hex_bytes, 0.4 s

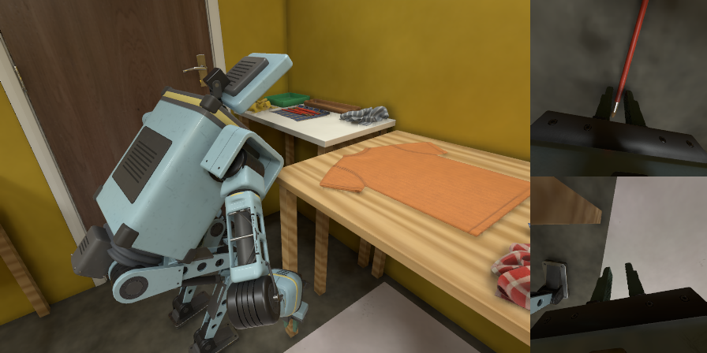R 36 904 636, 0 100 1, 85 0 -52, 24. L -290 1110 1267, 0 100 -1, 62 0 -78, 21. Base. Camera 1127, -3 44 90, 100 6 0

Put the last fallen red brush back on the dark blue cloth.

800800800800800800C758007FA81C800800800CFB800800800
